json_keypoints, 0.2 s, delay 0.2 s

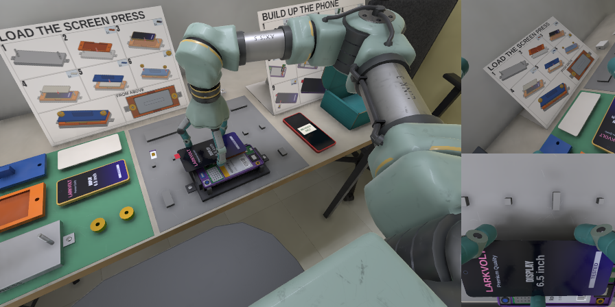R 469 -168 863, 1 0 -100, -51 -86 -1, 93, tips 0 -54 147, 45 23 147, -51 29 147. L 503 277 1047, 75 -66 -6, -66 -75 -1, 142, tips 0 82 147, 71 -41 147, -71 -41 147. Base. Head -27 49. Camera 94 -34 1285, 58 -30 -76, -45 -89 0
{"right": {"points": [467.5, -168.9, 983.0, 497.2, -119.6, 863.5, 439.9, -217.3, 862.6], "thumb": [0.0, -54.4, 146.8], "index": [44.8, 22.9, 146.8], "middle": [-51.4, 29.5, 146.5]}, "left": {"points": [413.0, 356.2, 1053.9, 449.0, 216.1, 1046.0, 556.5, 337.5, 1047.3], "thumb": [0.0, 82.0, 146.6], "index": [71.1, -41.0, 146.5], "middle": [-71.1, -41.0, 146.5]}, "base": [0.0, 0.0, 0.000], "head": [-0.471, 0.855]}

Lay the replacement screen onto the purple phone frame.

{"right": {"points": [422.8, -190.5, 978.6, 447.6, -147.7, 858.7, 397.7, -232.7, 858.6], "thumb": [0.0, -50.4, 146.8], "index": [37.7, 21.9, 146.7], "middle": [-37.6, 22.1, 146.4]}, "left": {"points": [413.1, 356.0, 1053.8, 449.2, 216.0, 1045.9, 556.6, 337.4, 1047.3]}, "base": [0.1, 0.0, 0.000]}
